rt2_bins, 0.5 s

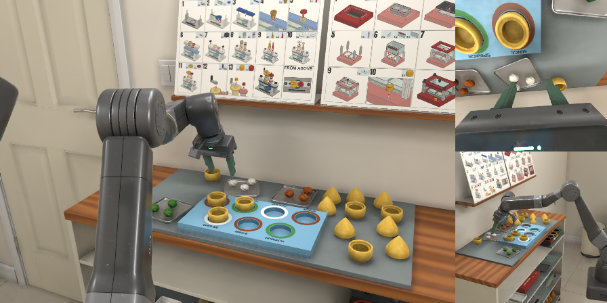R 753 -5 918, 39 -8 -92, 21 98 0, 58. Base. Camera -307 -278 1385, 91 22 -35, 22 -98 -4

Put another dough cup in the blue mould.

0 187 173 112 123 104 129 121 128 128 128
